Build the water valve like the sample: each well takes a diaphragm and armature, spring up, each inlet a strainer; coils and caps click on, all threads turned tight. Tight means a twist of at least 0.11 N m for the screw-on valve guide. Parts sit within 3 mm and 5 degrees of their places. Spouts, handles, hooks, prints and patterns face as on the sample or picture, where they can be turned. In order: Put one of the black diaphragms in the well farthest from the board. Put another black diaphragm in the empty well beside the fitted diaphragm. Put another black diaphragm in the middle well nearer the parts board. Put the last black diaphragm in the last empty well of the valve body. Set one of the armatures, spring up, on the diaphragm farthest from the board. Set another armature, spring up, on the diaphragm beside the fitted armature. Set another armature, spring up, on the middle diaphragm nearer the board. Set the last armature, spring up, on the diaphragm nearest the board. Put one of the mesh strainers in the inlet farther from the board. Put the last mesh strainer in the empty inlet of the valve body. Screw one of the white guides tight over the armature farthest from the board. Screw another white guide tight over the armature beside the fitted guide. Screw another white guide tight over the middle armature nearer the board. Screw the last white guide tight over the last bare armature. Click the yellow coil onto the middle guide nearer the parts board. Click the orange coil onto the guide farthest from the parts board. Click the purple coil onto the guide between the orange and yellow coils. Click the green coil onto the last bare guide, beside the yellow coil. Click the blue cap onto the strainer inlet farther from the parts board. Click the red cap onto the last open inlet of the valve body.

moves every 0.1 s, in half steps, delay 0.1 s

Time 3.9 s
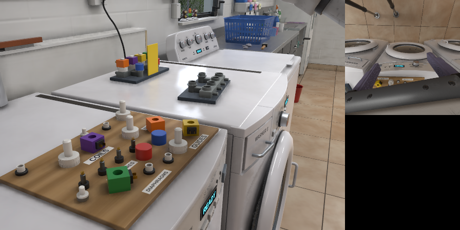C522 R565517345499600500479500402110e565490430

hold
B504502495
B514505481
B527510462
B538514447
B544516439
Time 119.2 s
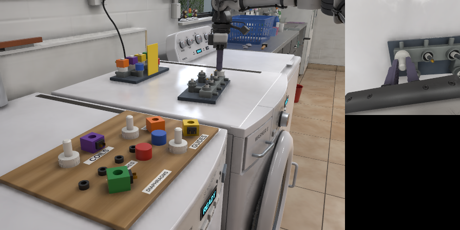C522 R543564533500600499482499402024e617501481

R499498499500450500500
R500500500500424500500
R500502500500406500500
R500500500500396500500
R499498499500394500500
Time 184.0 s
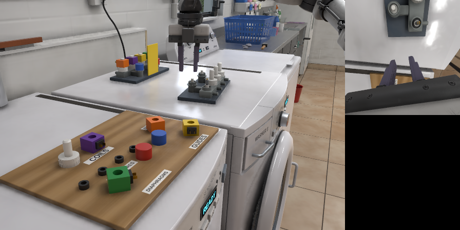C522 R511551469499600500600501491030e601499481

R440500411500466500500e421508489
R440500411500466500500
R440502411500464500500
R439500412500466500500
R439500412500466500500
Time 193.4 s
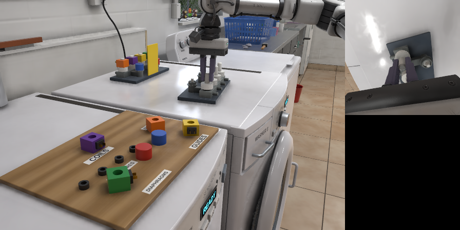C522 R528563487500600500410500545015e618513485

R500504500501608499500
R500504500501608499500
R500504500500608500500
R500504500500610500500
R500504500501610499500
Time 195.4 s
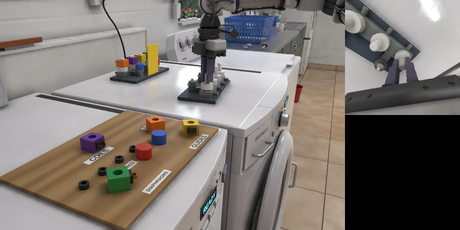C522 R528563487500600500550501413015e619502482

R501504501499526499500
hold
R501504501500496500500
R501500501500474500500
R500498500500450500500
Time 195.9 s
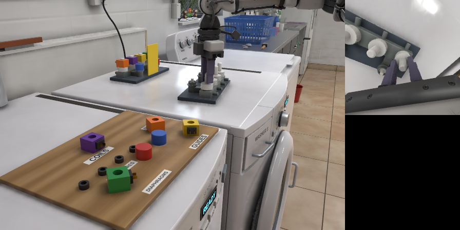C522 R528564487500600500536500407025e618500481

R500500500500422500500
R499500499500400500500
R500500500500390500500e502536511
R500500500500388500500
R500502500500386500500
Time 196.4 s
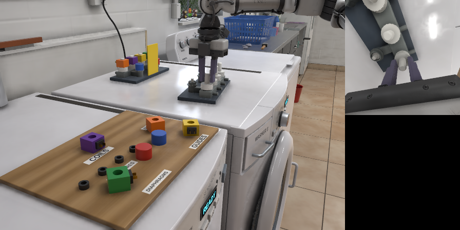C522 R528563487500600500592500462025e619506483

R499500499500386500500
R500500500499386501500
R500500500500388500500
R500500500500388500500
R500500500500386500500
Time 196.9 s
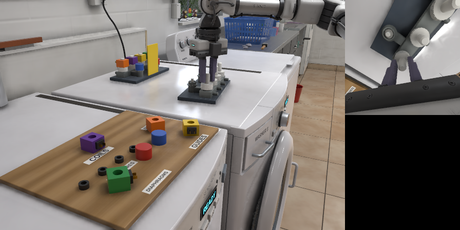C522 R528563487500600500582500558025e619513485

R500500500499386501500
R500500500499386501500e497528506
R500500500500388500500
R499500499500388500500
R499500499500386500500
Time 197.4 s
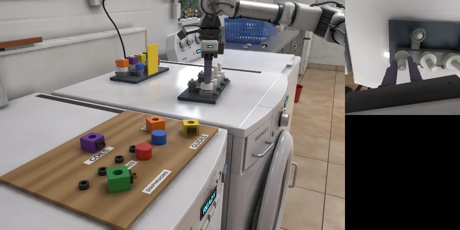C522 R528563488500600500495500600025e618519486

R500502500500386500500e500494500
R501500501500388500500
R501500501500388500500
R499500499499386501500
R499500499500390500500e496506501
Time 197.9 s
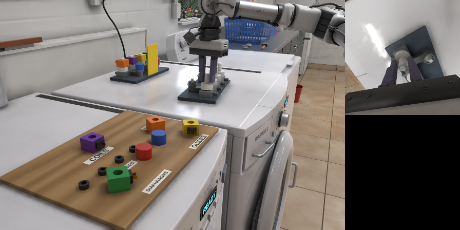C522 R528563487500600500413500549025e618520486

R500500500500408500500e500482497
R500500500500432500482e502474496
R501500501500456500500
R500500500500476500500
R500500500500490500500
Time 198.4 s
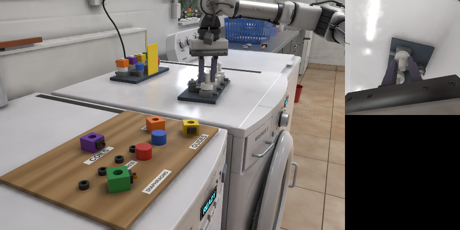C522 R528563487500600500401500486021e618518486

hold
hold
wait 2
R500500500500524500500
R500500500500550500500
R500500500500580500500
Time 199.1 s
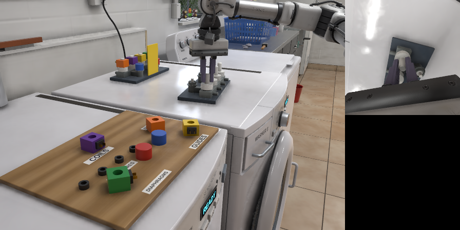C522 R528563487500600500401500489015e618518486

R500500500500600500500
R500500500500610500500
R500500500500612500500
R500500500500614500500
R500500500500614500500
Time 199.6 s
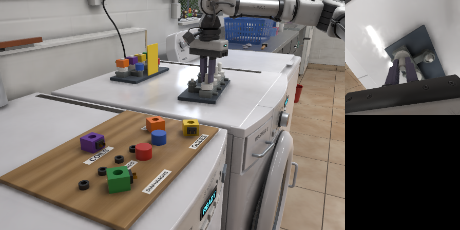C522 R528563487500600500420500560015e619514485

R500500500500614500500
R501500501501614499500
R501500501499614499500
R501500501500614500500
R501500501501612499500
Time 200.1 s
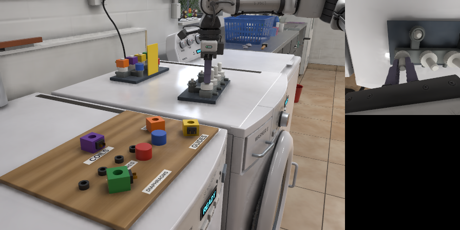C522 R528564487499600500519500598015e619507483

R500500500500612497500e497496500
R500500500500614497500
R501500501500614500500e499494499
R501500501501614499500e499504501
R501500501500614497500
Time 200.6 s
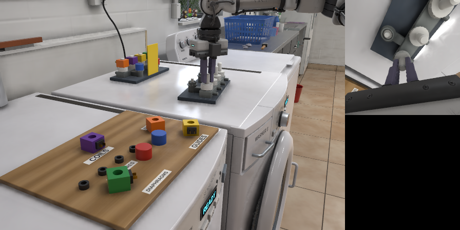C522 R528564487499600500593501536015e619503482

R500500500499614499500e499504501
R500500500501614499500e499504501
R501500501501612499500
R501500501500610500500
R501500501500592500500
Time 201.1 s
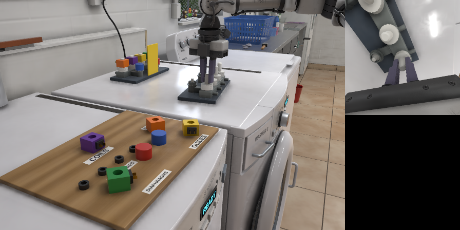C522 R528564487500600500580501440015e619504482

R501500501499570499510
R501500501499544499500
R501500501500524500500
hold
R501500501500496500500
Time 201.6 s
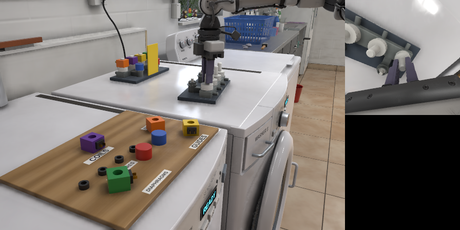C522 R528564487500600500537500407015e618499480

R500500500500474500500
R499500499500450500500
R499500499500420500500e500528511
R500500500500398500500
R500500500500388500500
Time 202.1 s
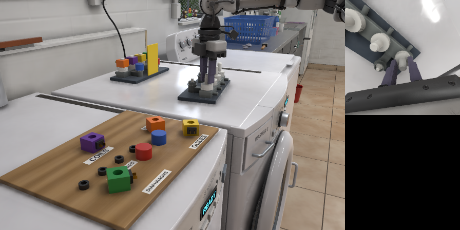C522 R528564487500600500564500423025e619501481

R500500500500388500500
R499500499500388500500
R500502500500386500500
R500500500500386500500
R500500500500386500500e497532508
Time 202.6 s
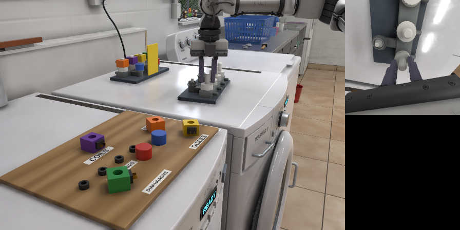C522 R528564487500600500599500513025e619509484

R500500500500386500500
R500500500500386500500
R500500500500386500500
R499500499499386501500
R500500500500388500500
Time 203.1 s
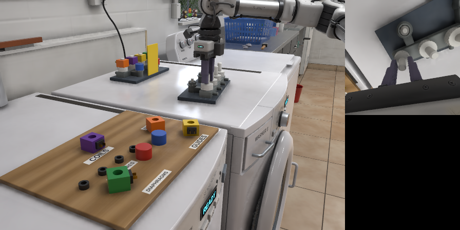C522 R528564487500600500541500591025e618516485

R500500500500388500500
R500500500500386500500
R500500500499386499500
R500500500500386500500e497498500
R500502500499386501500e501490499
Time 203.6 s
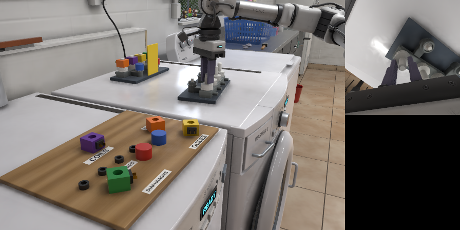C522 R528564487500600500445500584025e618520486

R500500500499386501500
R500500500500390500500
R499500499500408500500
R500500500500432500482
R500500500500458500500
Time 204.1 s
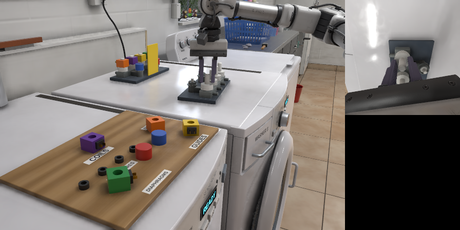C522 R528564487500600500400500503025e618521486

R500500500500476500500e501488499
R500500500
hold
R500500500500500500500
hold
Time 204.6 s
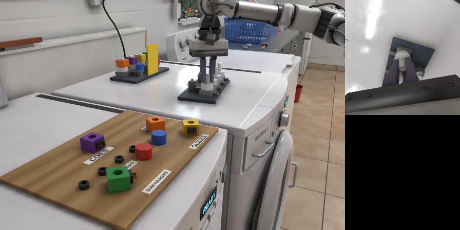C522 R528564487500600500402500481015e618520486

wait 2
R500500500500522500500
R500500500500550500500
R500500500500576500500
R500500500500594500500
R500500500500602500500
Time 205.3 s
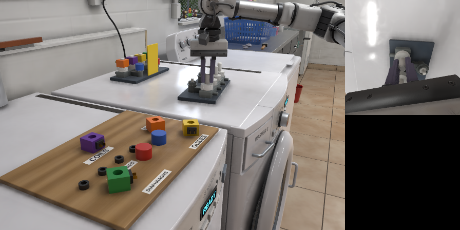C522 R528564487500600500401500512015e618519486

R500500500501604499500
R500500500501606499500
R500500500500606500500
R500500500500604500500
R501500501501604499500
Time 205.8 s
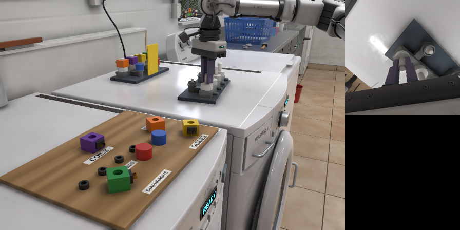C522 R528564487499600500450500587015e619513485

R501500501500606500500
R501500501500606500500
R500500500500604497500
R500500500500604497500
R501500501500604500500
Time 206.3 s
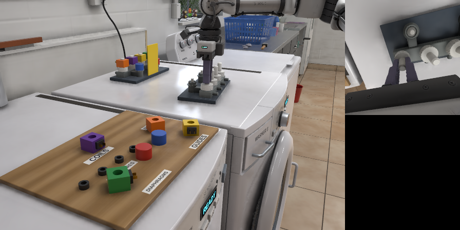C522 R528564487499600500540500592015e619507483

R501500501500604500500e499488496
R501500501500594497500e497506503
R500500500499578499500
R500500500500560500500
R501500501500548500500
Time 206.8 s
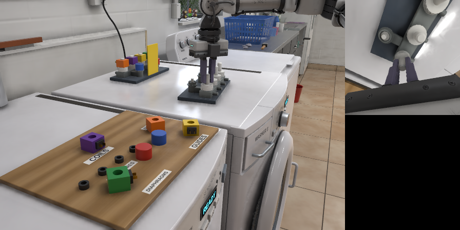C522 R528564487499600500595501531015e619504482

R501500501499540499500
R501500501499538499500e497508503
R500500500500538500500e500524508
R500500500500540500500
R500500500499540499500
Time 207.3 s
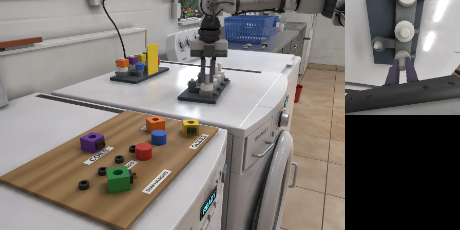C522 R528564487499600500600501493015e619505482

R501500501499538499500
R501500501500538500500
R501500501501538499500
R501500501499530499500
R500500500500486500500
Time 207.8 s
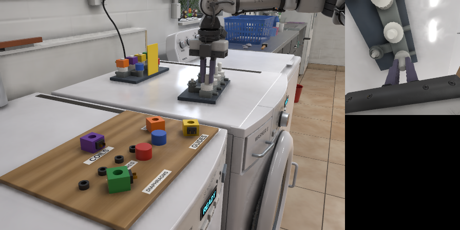C522 R528564487500600500592501460015e619502482

hold
hold
hold
hold
R500500500500498500510
hold
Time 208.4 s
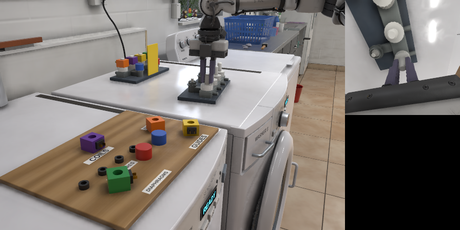C522 R528564487500600500594501465015e619503482

hold
hold
R500490500
R500472500e501498499
R499450501503500500527e499494499
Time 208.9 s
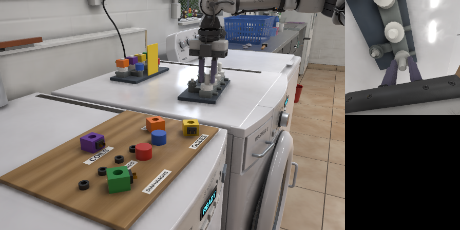C522 R528564487500600500594500465025e619503482

R497430503504502499500e493484496
R490418512511502495500e475482496
R477416525521504491500e455470493
R461422537529504490500
R448432547530504488500
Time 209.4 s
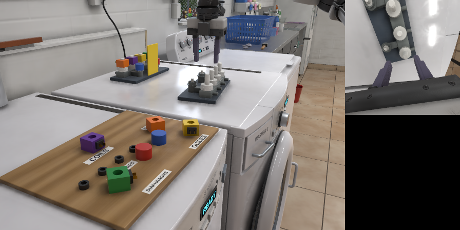C522 R526546490503600509593501464052e614499481

R440442553532504487500
R435450559532504487500
R435456559532504487500
R438460556532504487500
R449466548532506487500
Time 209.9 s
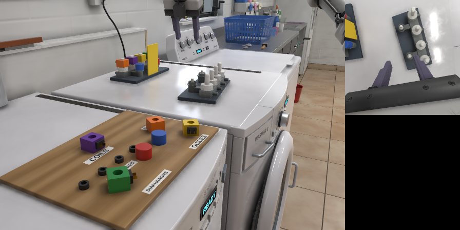C522 R511531503515593534592500460052e592488475

R464474537529504487500
R479484525523504489500
R491494511514502495500
hold
R500500500
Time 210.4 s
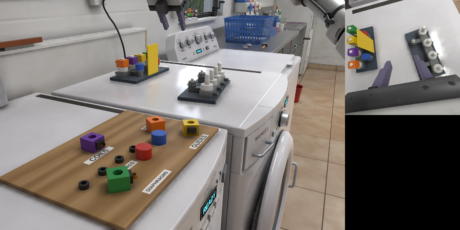C522 R502525511525582551590500457052e577487469

hold
R500504492496496501500
R502508476493492504500
R504516449489490505500e528510518
R508524424486488505500e533522526
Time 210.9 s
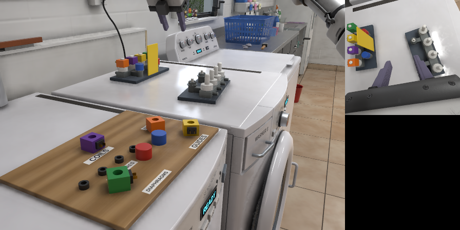C522 R502526509522583551591500459052e579486470

R510530403483484505500e536520524
R512532390481484507500
R512532382481484507500
R513534380480484505500
R513536380479484504500
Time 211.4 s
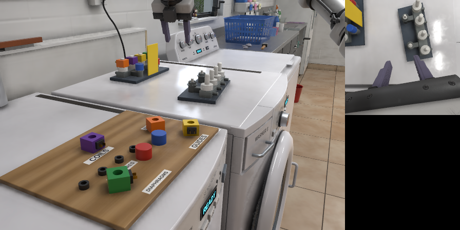C522 R505533485511590541596501472052e587490474

R513536380479484504500
R512534379480484502500
R512534379480484502500
R515534379480484502500e483524508
R515536379480484502500e477528508
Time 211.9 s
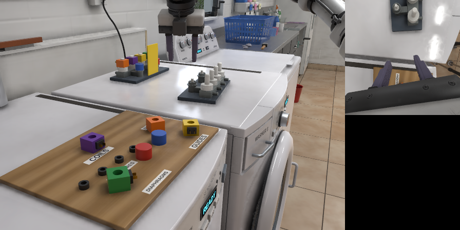C522 R509541454503596527599501486052e588493476

R515540382479484501500
R513546383479484501500
R513552394480484499500
R511560413480484499500
R507558441482486498500
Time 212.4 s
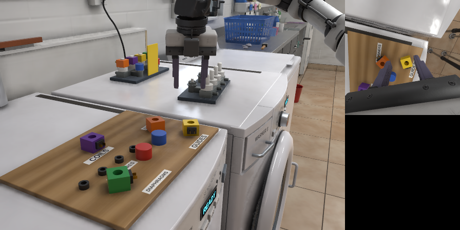C522 R512552424499599511600501500052e581500477

R504548469486488500500
R502532490490492501500
hold
R500504500499500499500
R500500500
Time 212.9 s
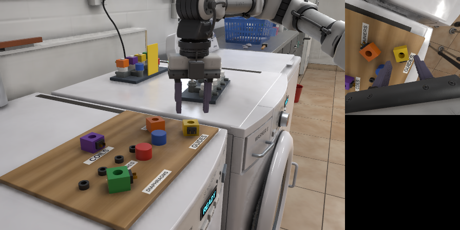C522 R513563416499600500600501509052e579508480

hold
R500506503
R497520506500502500500
R497536506499504499500e497524506
R497548503499504499500
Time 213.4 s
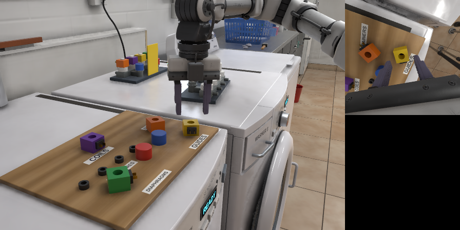C522 R513564417500600500600500508052e579508480

R500548500
R500536500
R500522500500500500471
R500510500
R500504500
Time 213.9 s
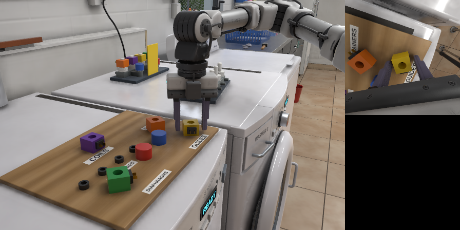C522 R513574417500600500600500507052e578514481

hold
hold
hold
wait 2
R500486500500492500500
R500468503500484500500
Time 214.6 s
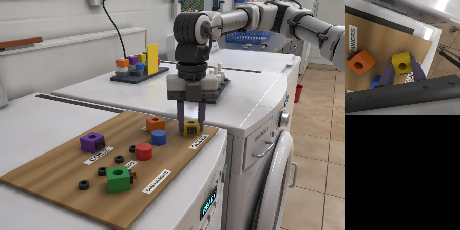C522 R513575417500600500600500507035e578514481

R501444507500478500500
R504428516500474500500
R508424529500472500500
R509428541500470500500e532490508
R512438557500470500500e542500513
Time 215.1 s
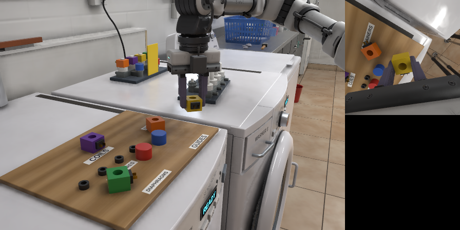C522 R514559422500600500596500529035e581509481

R516450570500470500500e549506514
R520464585500472500500e563492512
R523474597500472500500e573484508
R527484604500472500500
R527494607500470500500e571498505
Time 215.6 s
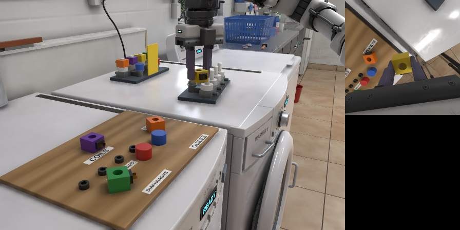C522 R519548442500600500585500553035e596508483

R525500608500470500500e566494501
R525498608501470501500
R527500607501470501500e552502500
R528500608500472500500e548494496
R528502608501472499500e538498497
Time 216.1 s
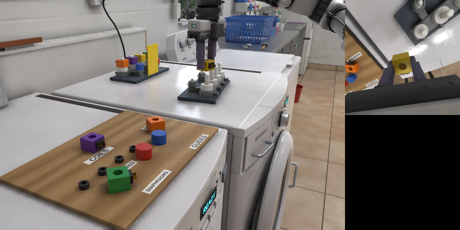C522 R526548470500600499568500573035e612509484

R527502607503470500500
R524504604501470501500e523502498
R523508597500470500500e517490495
R520510580501470499500e511494498
R515514557503472500500
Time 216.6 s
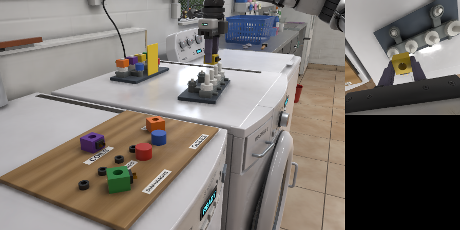C522 R532549497500600499547500588035e619508483

R506520530501476501500
R501524510500482500500
R500516500500490500500
hold
hold
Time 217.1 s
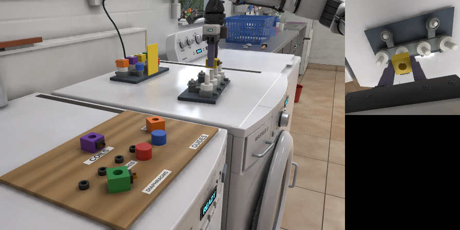C522 R533553503500600500532500595035e621511484

hold
hold
R500504500
R500508500
R501512499
R501512499
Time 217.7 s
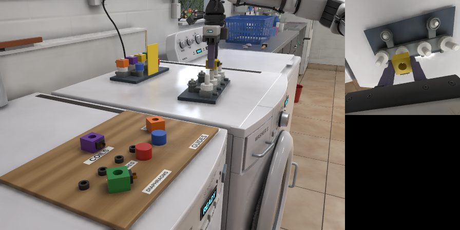C522 R533554502500600500533500595035e621512484

R500512500
R499512501
R500512500
R500512500
R500510500
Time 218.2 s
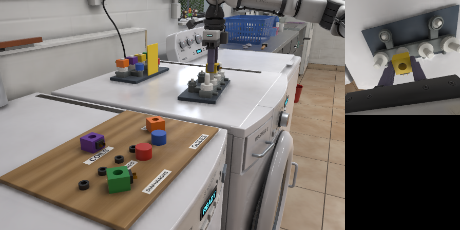C522 R534558502500600500533500595035e621513484

R500510500
R500512500
R501512499
R501512499
R500512500
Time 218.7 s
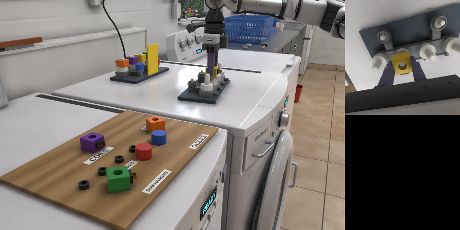C522 R534561502500600500533500595035e622515485

R500512500
R500510500
hold
hold
hold
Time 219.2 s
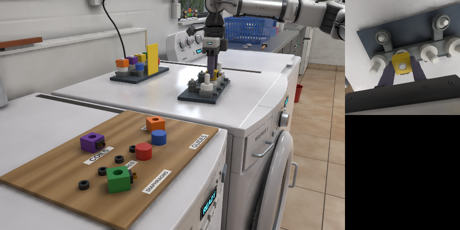C522 R534563502500600500533500595035e622516485

R500500500
R500506500
R500510500
R500512500
R500518500
R500522500
R500528500
